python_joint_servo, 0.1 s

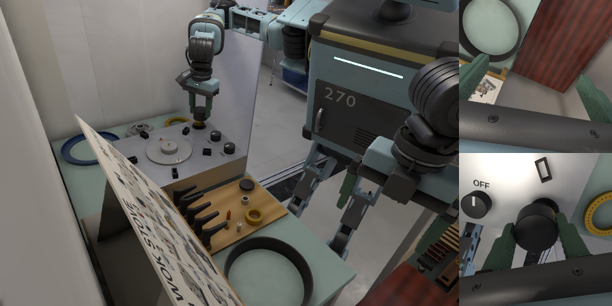R joints 86 98 -75 134 86 -81 -158, 297 -430 952, 1 0 -100, 24 -97 0, 49. L joints 125 37 -92 91 102 -97 55, 520 192 1098, 0 0 -100, 0 100 0, 110. Torso joints 457. Base. Camera 912 192 1426, -64 -50 -59, -66 75 8
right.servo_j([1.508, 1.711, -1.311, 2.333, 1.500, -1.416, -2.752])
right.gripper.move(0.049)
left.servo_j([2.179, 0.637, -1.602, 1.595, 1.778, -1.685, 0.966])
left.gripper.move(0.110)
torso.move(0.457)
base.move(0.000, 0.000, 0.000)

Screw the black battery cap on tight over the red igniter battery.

right.servo_j([1.478, 1.746, -1.335, 2.319, 1.479, -1.373, -2.841])
right.gripper.move(0.039)
left.servo_j([2.178, 0.636, -1.602, 1.590, 1.777, -1.685, 0.963])
